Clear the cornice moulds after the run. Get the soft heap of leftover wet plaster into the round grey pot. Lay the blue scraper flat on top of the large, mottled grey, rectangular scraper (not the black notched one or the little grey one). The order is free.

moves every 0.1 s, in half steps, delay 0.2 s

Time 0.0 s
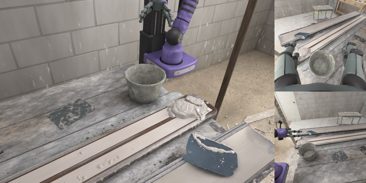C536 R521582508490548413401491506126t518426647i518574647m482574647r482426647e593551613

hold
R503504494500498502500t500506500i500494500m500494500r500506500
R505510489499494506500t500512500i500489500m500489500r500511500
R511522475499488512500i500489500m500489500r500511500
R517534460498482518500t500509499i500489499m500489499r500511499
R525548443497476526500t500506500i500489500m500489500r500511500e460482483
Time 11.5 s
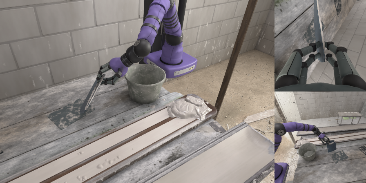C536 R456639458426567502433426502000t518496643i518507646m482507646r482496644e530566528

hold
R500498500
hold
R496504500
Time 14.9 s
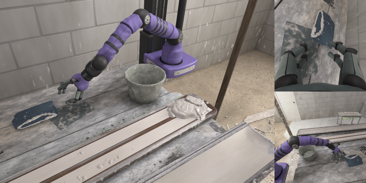C536 R405667460431569477434454559043t518470647i518530646m482530646r482470647e498589532

R429518506453514486500i500499500
R439516507459512489500t500501500i500499500m500498500r500502499
R455512503469508490500m500499500
R468508502479506493500r500501500
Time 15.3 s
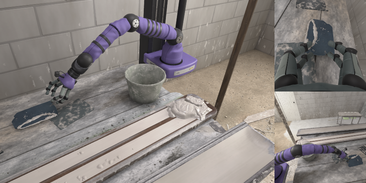C536 R389670461435565460438486578042t518471647i518529646m482529646r482471647e485601540

R482504502488502497500
R494500501496500500500
R500500502
hold
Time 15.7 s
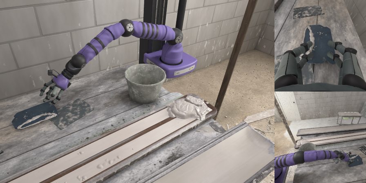C536 R383671461437562454441500581040t518472647i518528646m482528646r482472647e481606544

hold
R498504500
R496508498
R493516495
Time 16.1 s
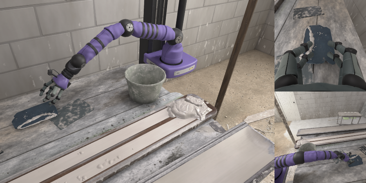C536 R383671461436562454441500581040t518472647i518528646m482528646r482472647e481606543

R487524494
R485532492
R485530494
R491526495
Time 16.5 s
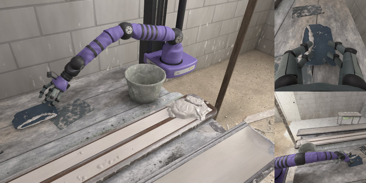C536 R381676460437562454441500581040t518472647i518528646m482528646r482472647e480614542

R494522497
R498516498
R500510500
hold
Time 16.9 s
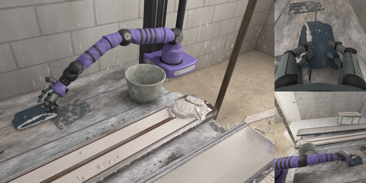C536 R379681459436562453441500581040t518472647i518528646m482528646r482472647e479620541

hold
hold
R504506500
R514506502
R524504503502498500500r500499500
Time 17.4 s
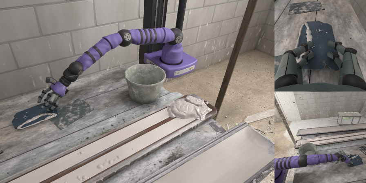C536 R379681459436561453441500581040t518472647i518528646m482528646r482473646e479619541

R532504504r500498500
R538504506500496500500r500497500
R544504505r500497501
R543504507502496498500r500496501
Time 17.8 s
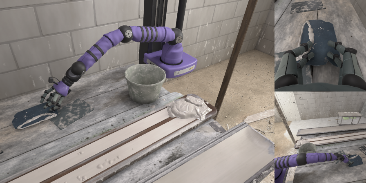C536 R385681460437561452440500580040t518472647i518528646m482528646r482474646e482609540

R541504507502496498500
R537504508
R530502504502498500500r500499500
R518500502r500501500
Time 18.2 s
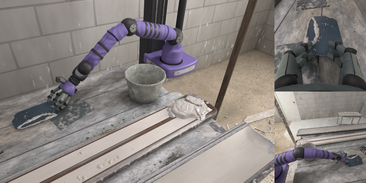C536 R393682461438561451438500578040t518472647i518528646m482528646r482471647e489599535

R505500505
R502500502
Rr500501500
hold
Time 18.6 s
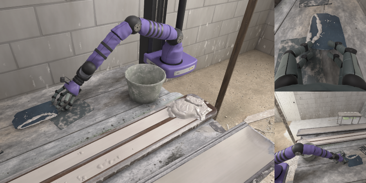C536 R397682462439561451437500578040t518472647i518528646m482528646r482471647e492597533

R500498500t500497500i500503500m500503500r500498500
R498494498t500491500i500508500m500509500r500491500
R493486495t500486500i500514500m500514500r500485500
R485478492t500483500i500517500m500517500r500482500
R477472487498500500500t500482500i500519500m500519500r500481500
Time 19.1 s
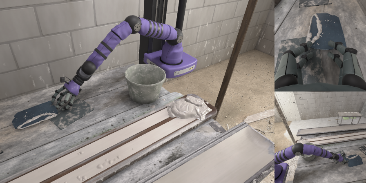C536 R397681461439562451437500578050t518467647i518532646m482533646r482468647e491597535

R466474484496502504500t500482500i500519500m500519500r500481500
R455480485495504505500t500482500i500519500m500519500r500481500
R452488482495506507500t500481500i500519500m500519500r500482500e483552492
R448492484493506507500i500517500m500517500r500484500e488560486
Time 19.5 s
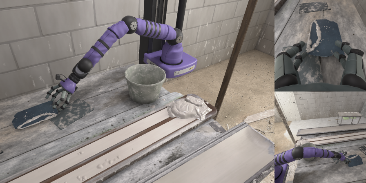C536 R390676458437560450438500578094t518445647i518554647m482554647r482445647e485603539

R462494483495504505500t500492500r500490499e493552489
R475496493497504506500t500495500e495534493
R488498497498502504500t500497500e498518496
hold
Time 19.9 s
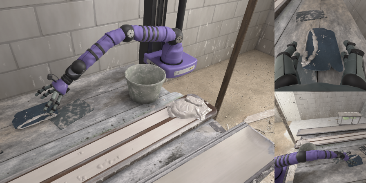C536 R380674455432555451441500581126t518427647i518574647m482574647r482427647e483614538

hold
hold
hold
hold
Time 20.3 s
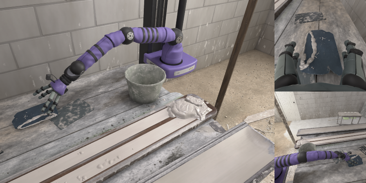C536 R380674455432554451442500581126t518425647i518574647m482574647r482426646e483615537

Rt500496498i500504498m500504498r500495498
Rt500487492i500514493m500514493r500485493
Rt500478485i500523486m500523486r500477487
Rt500478483i500524484m500524484r500476484
Rt500485487i500517487m500517487
hold
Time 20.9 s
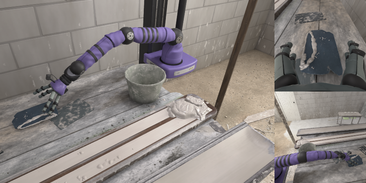C536 R380674455432554451442500581126t518410637i518590639m482590639r482410638e483615537

hold
Rm500501499
Rt500503502i500497502m500497502r500503502
R498506498t500508507i500490506m500490506r500509505
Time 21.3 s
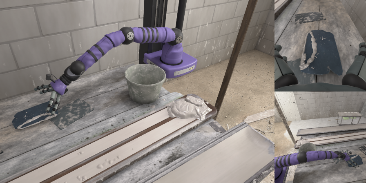C536 R380674455432554451442500581126t518399627i518602629m482602629r482398629e483615537

R494512497t500512510i500487508m500487508r500513508
R493522495t500502501i500497502m500497502r500503502
R491528495t500513507i500480510m500480510r500520510
R493530495t500503503i500497502m500497502r500503502
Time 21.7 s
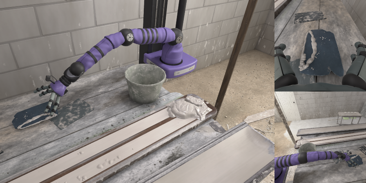C536 R379677454432554451442500581126t518408635i518592635m482592635r482408635e482619537

R496524498t500502503
R498516500t500497499i500501500m500501500r500499500
R500508500t500499500i500502499m500502499r500498499
R500504500t500501500
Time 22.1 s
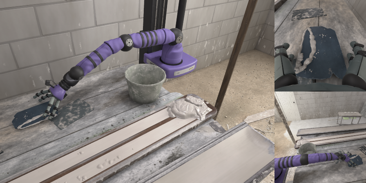C536 R378682453432554451442500581126t518411637i518587638m482587638r482413638e482626536

hold
hold
hold
R500500500
R498502500
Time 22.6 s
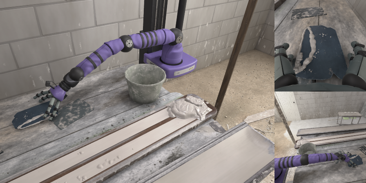C536 R378682453432554451442500581126t518412637i518588638m482588638r482412638e482626536

R498506500
R498508500
R500506500
R500504500
